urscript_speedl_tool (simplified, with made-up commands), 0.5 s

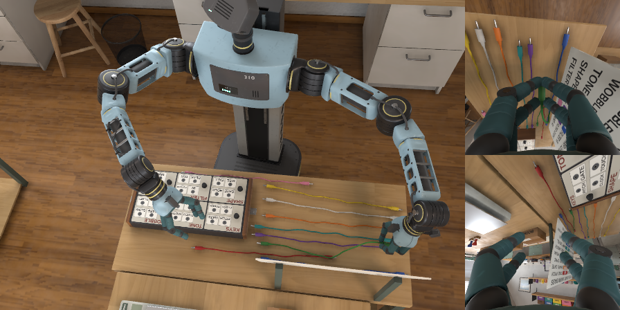R -211 1161 421, 53 75 -41, 61 0 79, 54, tips 19 -34 131, 19 36 131, -19 36 131, -19 -36 131. L 363 1266 382, -25 97 -5, -7 -7 -100, 0, tips 19 4 131, 19 -7 132, -19 -11 130, -19 9 130. Base. Camera 1383, -7 87 48, 100 8 0

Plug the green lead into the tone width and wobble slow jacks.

right: speedl(in_tool([-0.063, 0.153, 0.174, 0.00, -0.01, 0.00]), a=5)
right: rq_move(169)
right: set_thumb([0.000, 0.007, 0.002])
right: set_index([0.000, -0.001, 0.000])
right: set_middle([0.000, -0.001, 0.000])
right: set_ring([0.000, 0.001, 0.000])
left: speedl(in_tool([-0.213, -0.008, -0.099, -0.03, -0.29, -0.13]), a=5)
left: rq_move(255)
left: set_thumb([0.000, -0.005, 0.000])
left: set_index([0.000, 0.008, -0.002])
left: set_middle([0.000, 0.007, -0.002])
left: set_ring([0.000, -0.007, -0.004])
set_base([0.000, 0.000, 0.000])
